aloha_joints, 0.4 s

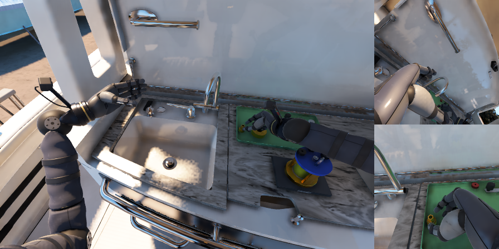R joints 72 53 -92 100 34 -36 110, 635 -176 46, 24 59 -77, 93 -37 0, 14, tips 15 27 124, 15 67 125, 7 43 74, -10 40 66, -22 39 60. L joints 15 14 21 118 80 -70 55, 520 204 256, 14 -99 7, -99 -13 7, 96, tips 15 12 123, 21 -106 124, 4 -106 125, -13 -107 122, -28 -104 102. Torso joints 730. Base. Camera 130 10 542, 69 9 -72, 12 -99 0
[0.258, 0.245, 0.369, 2.051, 1.392, -1.226, 0.967, 1.00, 0.015, 0.012, 0.123, 0.021, -0.106, 0.124, 0.004, -0.106, 0.125, -0.013, -0.107, 0.122, -0.028, -0.104, 0.102, 1.263, 0.923, -1.601, 1.742, 0.599, -0.631, 1.922, 0.14, 0.015, 0.027, 0.124, 0.015, 0.067, 0.125, 0.007, 0.043, 0.074, -0.010, 0.040, 0.066, -0.022, 0.039, 0.060, 0.730, 0.000, 0.000, 0.000]

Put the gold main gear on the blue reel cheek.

[0.259, 0.245, 0.369, 2.050, 1.392, -1.226, 0.966, 1.00, 0.015, 0.012, 0.123, 0.021, -0.106, 0.124, 0.004, -0.106, 0.125, -0.013, -0.107, 0.122, -0.028, -0.104, 0.102, 1.231, 0.887, -1.591, 1.711, 0.560, -0.631, 1.944, 0.14, 0.015, 0.026, 0.124, 0.015, 0.066, 0.125, 0.006, 0.043, 0.074, -0.010, 0.040, 0.066, -0.021, 0.039, 0.059, 0.730, 0.000, 0.000, 0.000]
